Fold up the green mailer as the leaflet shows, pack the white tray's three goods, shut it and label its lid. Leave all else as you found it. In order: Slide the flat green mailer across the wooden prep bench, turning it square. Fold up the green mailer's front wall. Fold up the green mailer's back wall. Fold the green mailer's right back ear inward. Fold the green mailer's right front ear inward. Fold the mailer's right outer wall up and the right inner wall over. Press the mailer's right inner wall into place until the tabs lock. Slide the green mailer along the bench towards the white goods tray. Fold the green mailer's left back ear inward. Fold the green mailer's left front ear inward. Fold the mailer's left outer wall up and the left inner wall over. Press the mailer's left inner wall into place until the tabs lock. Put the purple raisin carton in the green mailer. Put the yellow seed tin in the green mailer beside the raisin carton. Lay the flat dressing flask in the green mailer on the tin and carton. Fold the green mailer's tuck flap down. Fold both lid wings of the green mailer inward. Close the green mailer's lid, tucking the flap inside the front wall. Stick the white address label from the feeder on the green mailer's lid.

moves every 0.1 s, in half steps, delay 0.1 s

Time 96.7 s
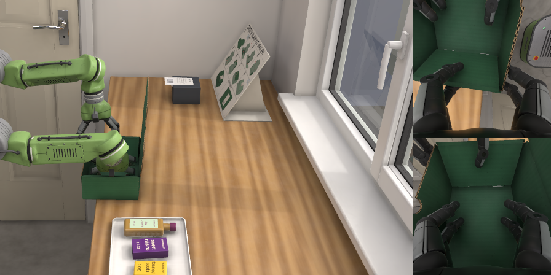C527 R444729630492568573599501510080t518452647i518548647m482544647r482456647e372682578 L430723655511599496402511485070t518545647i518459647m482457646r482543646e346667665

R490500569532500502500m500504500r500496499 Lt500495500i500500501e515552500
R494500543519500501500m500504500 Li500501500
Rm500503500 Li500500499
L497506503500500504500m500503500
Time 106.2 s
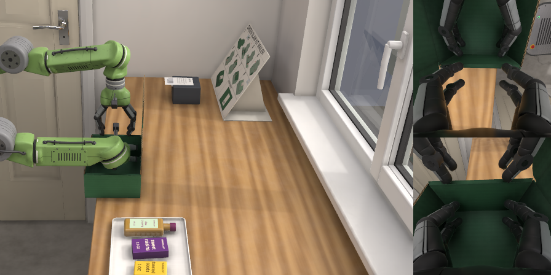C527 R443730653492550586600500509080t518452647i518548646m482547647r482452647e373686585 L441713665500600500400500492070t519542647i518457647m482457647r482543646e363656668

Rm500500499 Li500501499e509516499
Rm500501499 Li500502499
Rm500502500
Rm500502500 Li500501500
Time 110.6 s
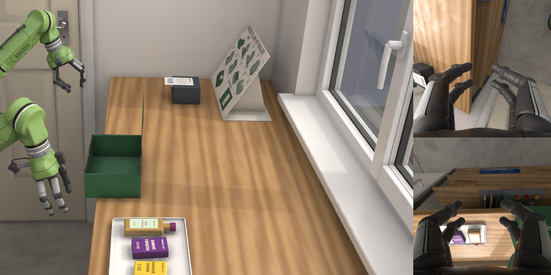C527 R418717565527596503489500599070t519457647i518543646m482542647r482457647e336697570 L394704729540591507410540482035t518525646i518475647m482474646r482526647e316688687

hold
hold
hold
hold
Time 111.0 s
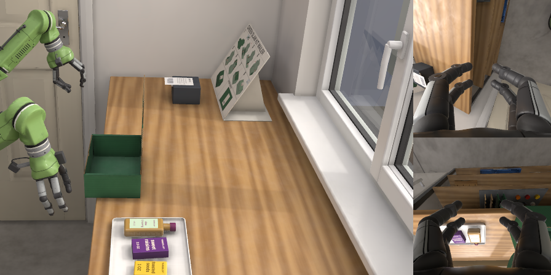C527 R418717565527596503489500599070t519457647i518543646m482542647r482457647e335696571 L394705729540592507410540482035t518525646i518475647m482474646r482526647e317690688

R498498499 L498498499
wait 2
R499498497 L498496499
R499490497e503492499 L498490499e500492500
R498478499e503478499 L498478499e500480500
R497464501e502466501 L498464499e502468501
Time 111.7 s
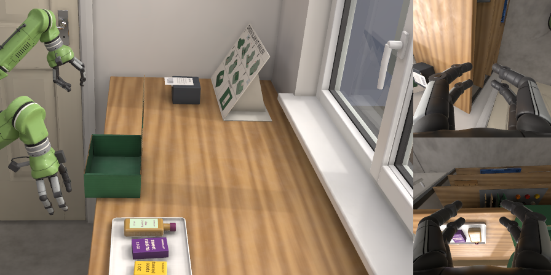C527 R419714565527596503489500599070t519457647i518543646m482542647r482457647e335693570 L394702729539592507410540482035t518525646i518475647m482474646r482526647e317688688

R497454501e503458499 L498454499e502458501
R498448499e504452500 L498448499e502454501
R498448499e503450499 L498448499e502452501
R498454499e503454499 L498454499e500456500
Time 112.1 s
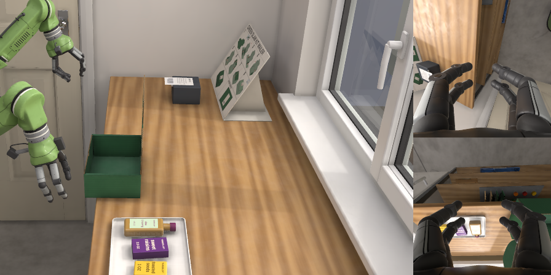C527 R419705565528596503489500599070t519457647i518543646m482542647r482457647e336686570 L394693729540592507410540482035t518525646i518475647m482474646r482526647e317680688

R498458499e503458499 L498458499e500458500
R498458499e503458499 L498458499e500460500
R498456499e503458499 L498456499e500458500
R498458499e500458500 L498456499e500458500
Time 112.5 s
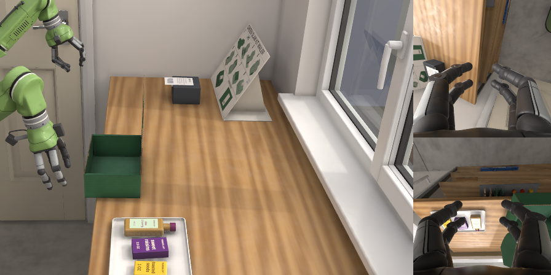C527 R419694565527596503489500599070t519457647i518543646m482542647r482457647e336674570 L394682729540592507410540482035t518525646i518475647m482474646r482526647e317668688

R498456499e500456500 L498456499e500458500
R498454499e503456499 L498454499e500456500
R498456499e503456499 L498454499e500456500
R498458499e500456500 L498456499e500458500
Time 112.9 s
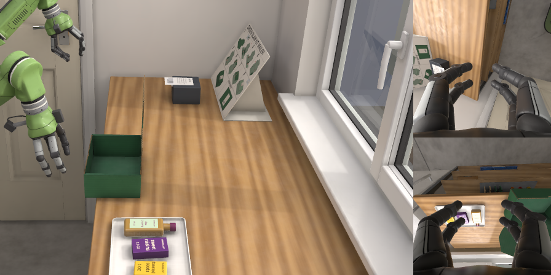C527 R419685565527596503489500599070t519457647i518543646m482542647r482457647e336664570 L394673729540592507410540482035t518525646i518475647m482474646r482526647e317659688

R498456499e500456500 L498456499e500458500
R498460499e500460500 L498460499e500462500
R498470499e500468500 L498470499e498468499
R497482501e498480499 L498482499e497480497
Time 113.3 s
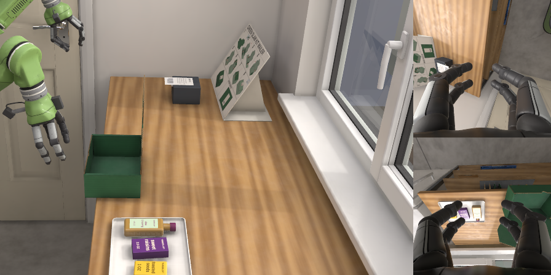C527 R419677565528596503489500599070t519457647i518543646m482542647r482457647e336657570 L394665729540592507410540482035t518525646i518475647m482474646r482526647e317652688

Re498492499
R498498499 L498498499
hold
hold
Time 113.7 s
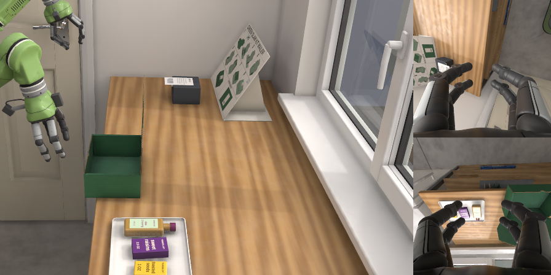C527 R419676565527596503489500599070t519457647i518543646m482542647r482457647e335655571 L394664729539592507410540482035t518525646i518475647m482474646r482526647e317649688

hold
B505496500
B514488500
B524479500
B534471500
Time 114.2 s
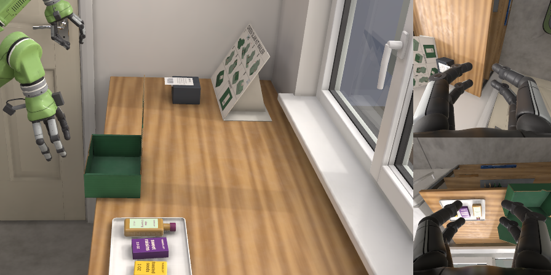C527 R420675564528596503489501599070t519457647i518543646m482542647r482457647e338655569 L396664728540591507410541482035t518525646i518475647m482474646r482526647e320649686

B541465500
B545461501
B546460501
B545461500
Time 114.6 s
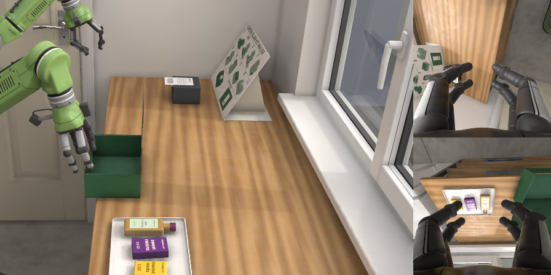C527 R441677552527596503489500599070t519457647i518543646m482542647r482457647e358655558 L417664716539592507410540482035t518525646i518475647m482474646r482526647e339649675

B541465500
B534471500
B526478500
B516486500
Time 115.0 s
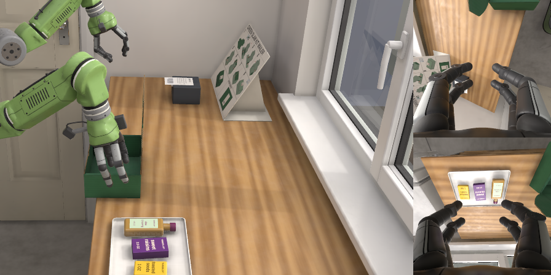C527 R462677541527596503489500599070t519457647i518543646m482542647r482457647e378655546 L437664704539592508410540482035t518525646i518475647m482474646r482526647e359649663

hold
hold
hold
hold
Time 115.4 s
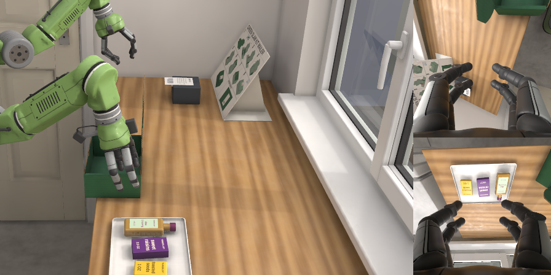C527 R466676538528596503489500599070t519457647i518543646m482542647r482457647e382655544 L441664702540592507410540482035t518525646i518475647m482474646r482526647e364649661

hold
hold
hold
hold
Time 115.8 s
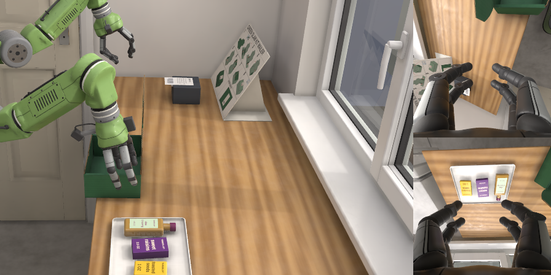C527 R466676539527596503489500599070t519457647i518543646m482542647r482457647e383655544 L442664702539592507410540482035t518525646i518475647m482474646r482526647e364649661

hold
hold
hold
hold
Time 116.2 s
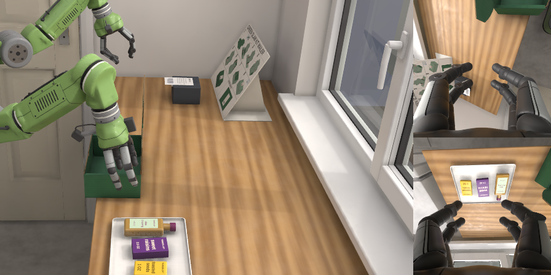C527 R466676538528596503489500599070t519457647i518543646m482542647r482457647e382655544 L441664702540592507410540482035t518525646i518475647m482474646r482526647e364649661

hold
hold
hold
hold
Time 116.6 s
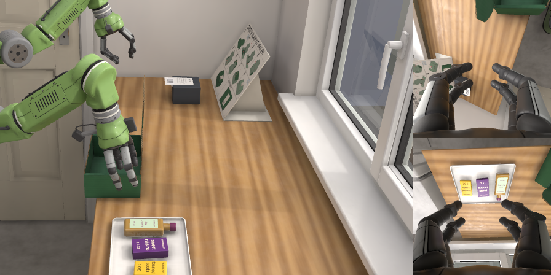C527 R466676538527596503489500599070t519457647i518543646m482542647r482457647e383655544 L441664702539592507410540482035t518525646i518475647m482474646r482526647e364649661

R508548501500498506500i500499500m500499500
R520596504499494513500t499504500i500494500m500494500r500506500
R524616505499492514500t499502500i500499500m500499500r500501500
R524616505497494514500t500504500i500494500m500494500r500506500
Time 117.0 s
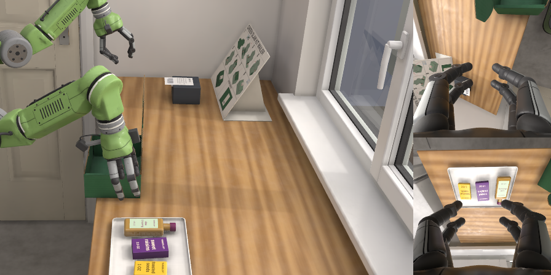C527 R469689539521598503486500599066t519458647i518541646m482540647r482459647e386660544 L441664702540592507410540482035t518525646i518475647m482474646r482526647e364649661

R524618505497494514500t500499500i500502500m500502500r500498500
R520608504497494514500
R509566504
R501520503500498500500
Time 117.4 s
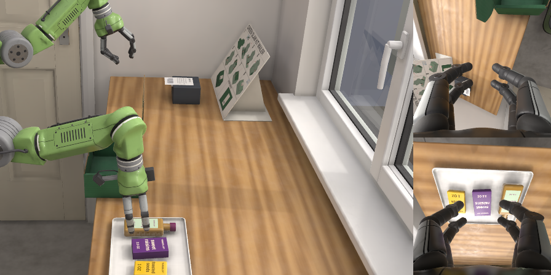C527 R473713540509600502482500598066t518459647i518541646m482540647r482459647e391665544 L441664702539592507410540482035t518525646i518475647m482474646r482526647e364649661

hold
hold
hold
hold
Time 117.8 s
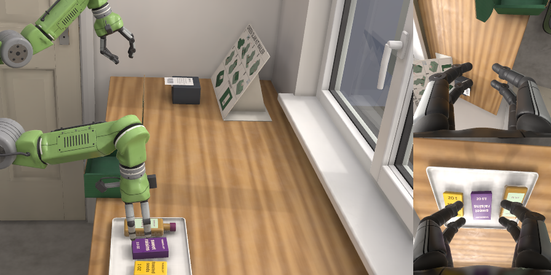C527 R473714540510599502481500598067t518458647i518542646m482541647r482458647e391665544 L441664702540592507410540482035t518525646i518475647m482474646r482526647e364649661

hold
hold
hold
R513522501499500504500
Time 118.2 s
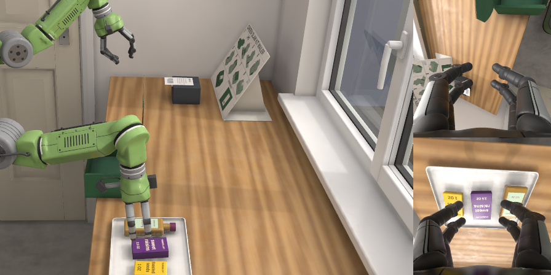C527 R474714540510599502481500598067t518458647i518542646m482541647r482458647e391665544 L441664702539592507410540482035t518525646i518475647m482474646r482526647e364649661

R527546502498500506500
R531554504498500506500
R525552503498502506500
R514546501
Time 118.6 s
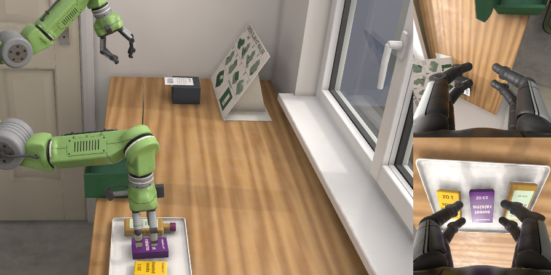C527 R478722541506600501481500598067t518458647i518542646m482541647r482458647e397665544 L441664702540592507410540482035t518525646i518475647m482474646r482526647e364649661

R506538500500500500500
R500528500
R498518499
R498510499
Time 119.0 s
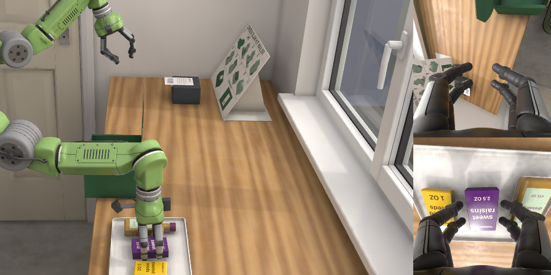C527 R481731541505600501482500598067t518458647i518542646m482541647r482458647e400666544 L441664702540592507410540482035t518525646i518475647m482474646r482526647e364649661

Rm500501500
hold
hold
R497498501t500503500i500497500m500497500r500503500
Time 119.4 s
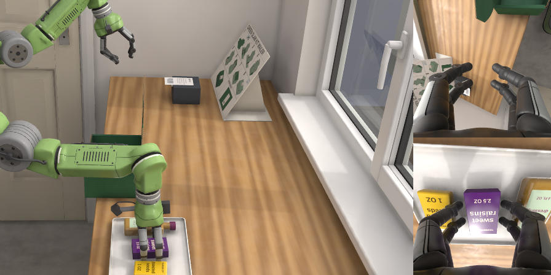C527 R481732541505600501482500598067t518458647i518542646m482541647r482458647e400666544 L441664702539592507410540482035t518525646i518475647m482474646r482526647e364649661

Rt500505500i500495500m500495500r500505500
hold
Rt500505500i500495500m500495500r500505500
Rt500505500i500495500m500495500r500505500
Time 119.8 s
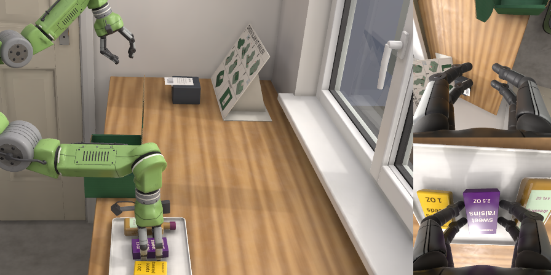C527 R481732541505600501482500598060t518462647i518538646m482537647r482462647e400666544 L441664702539592507410540482035t518525646i518475647m482474646r482526647e364649661

Rt500505500i500495500m500495500r500505500
Rt500502500i500495500m500499500r500505500
Rt500503499m500496499r500505499
Rt500509498i500488498m500487498r500512498
Rt500515496i500480495m500479495r500520495
Ri500478495m500478495r500521495
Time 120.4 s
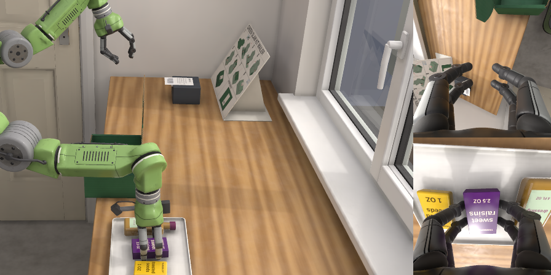C527 R481732541505600501482500598051t518467646i518533646m482533646r482467647e400666544 L441664702539592507410540482035t518525646i518475647m482474646r482526647e364649661

Rt500515497i500479495
hold
R498492499
R498480499
R493450501
R484424507
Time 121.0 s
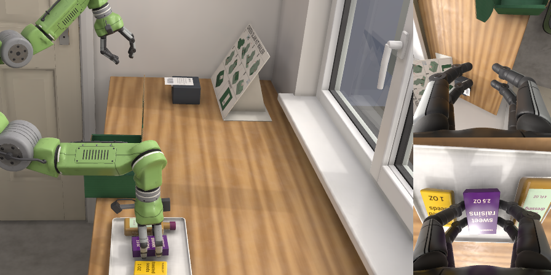C527 R480729541505600501482500598050t518467647i518534646m482533646r482467647e400666544 L441664702539592507410540482035t518525646i518475647m482474646r482526647e364649661

R469424529501502498500
R453440552499504497500
R442458574498504499500
R435470588498504499500e447506526
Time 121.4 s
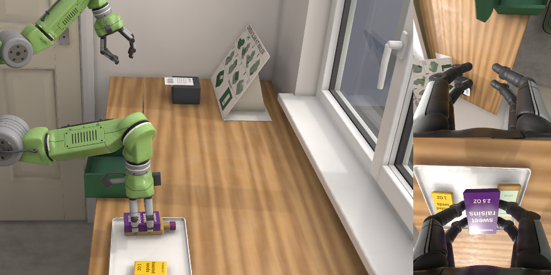C527 R473715549507600500484501599050t518467647i518534646m482533646r482467647e393664547 L441664702539592507410540482035t518525646i518475647m482474646r482526647e364649661

R434476594499504497500e451510526
R440478597499504497500e459504522
R447482600500504500500
R452486604502504501500
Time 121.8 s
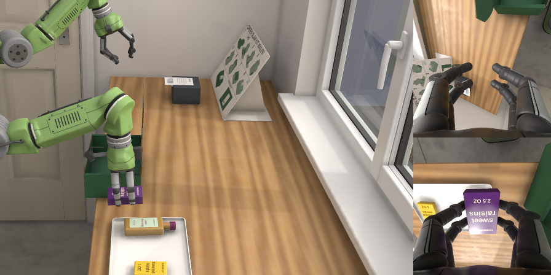C527 R460710569510599498487504599050t518467647i518534646m482533646r482467647e382666552 L441664703539592507410540482035t518525646i518475647m482474646r482526647e364649661

R459490607
R465492609501502503500
R472494612503502503500
R475496615
